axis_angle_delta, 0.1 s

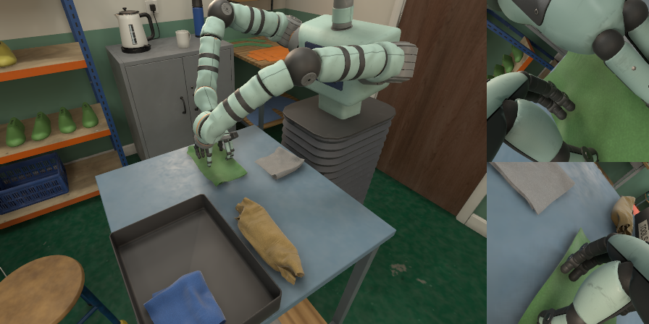R 503 -35 23, 1 0 -100, 0 100 0, 46, tips 12 10 105, 18 68 105, 4 69 106. L 580 -37 22, 0 0 -100, 0 100 0, 46, tips 13 -10 104, 18 -68 105, 3 -69 105. Base. Camera 858 672 576, -41 -68 -60, -85 52 -1

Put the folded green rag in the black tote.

right position: 0.0 0.0 -0.8; rotation: -0.69 -0.48 -0.55 0.1; gripper: 4.6; thumb: 0.0 0.0 0.0; index: 0.0 0.0 0.0
left position: 0.1 0.1 -0.8; rotation: -0.68 -0.09 0.73 0.1; gripper: 4.6; thumb: 0.0 0.0 0.0; index: 0.0 0.0 0.0
base: 0.0 0.0 0.0
